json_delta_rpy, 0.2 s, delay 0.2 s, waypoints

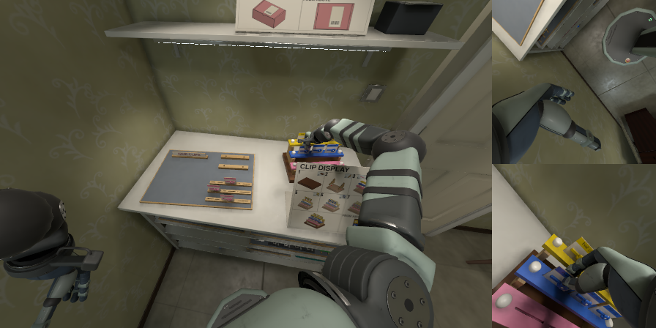R 570 -590 160, 9 -2 -100, 85 -52 9, 3, tips 12 31 105, 20 45 106, 5 48 105, -9 36 47. L 265 248 337, -71 44 -55, -62 0 79, 81, tips 13 10 103, 18 -89 104, 3 -90 105, -11 -90 102. Base. Head -26 47. Camera 126 -37 718, 61 -29 -73, -43 -90 0

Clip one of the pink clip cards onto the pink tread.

{"right": {"position": {"x": -0.1, "y": 0.5, "z": 0.5}, "rotation": {"roll": -0.4, "pitch": 0.3, "yaw": 0.0}, "grip": 0.19, "thumb": {"thumb_x": 0.7, "thumb_y": -5.5, "thumb_z": -0.9}, "index": {"index_x": 0.2, "index_y": 8.8, "index_z": -0.7}, "middle": {"middle_x": 0.0, "middle_y": 6.6, "middle_z": 0.0}, "ring": {"ring_x": 1.0, "ring_y": -1.6, "ring_z": 5.7}}, "left": {"position": {"x": -0.1, "y": -0.1, "z": 0.1}, "rotation": {"roll": 0.0, "pitch": -0.2, "yaw": 0.0}}}
